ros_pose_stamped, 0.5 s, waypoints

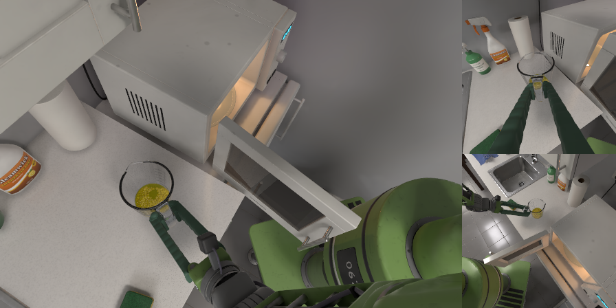R 585 -248 1051, 31 -72 -63, -92 -39 -1, 21. Camera 559 -89 1678, -22 -40 -89, -95 27 12
pose: {position: {x: 0.5847, y: -0.2478, z: 1.0506}, orientation: {x: 0.751, y: -0.500, z: 0.361, w: 0.236}}
gripper: {position: 0.0206}

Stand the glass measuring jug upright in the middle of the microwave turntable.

pose: {position: {x: 0.5558, y: -0.3059, z: 1.1286}, orientation: {x: 0.802, y: -0.404, z: 0.395, w: 0.193}}
gripper: {position: 0.0005}
